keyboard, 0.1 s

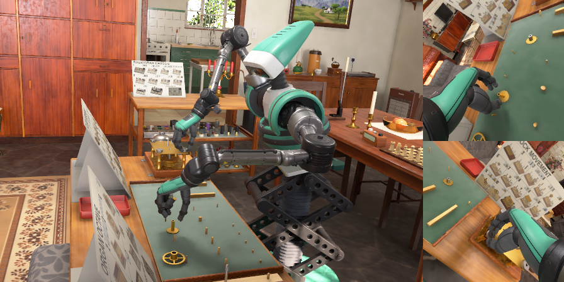R -70 480 1557, 0 100 0, -88 0 -47, 16, tips 15 30 124, 23 62 125, 5 61 125, -10 43 56, -22 41 51. L -68 532 1075, 0 100 0, 88 0 -47, 30, tips 15 -24 124, 24 -69 125, 6 -69 125, -10 -40 66, -22 -39 60. Base. Camera 595, 2 27 96, 100 -8 0

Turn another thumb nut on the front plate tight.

R> e11 x14
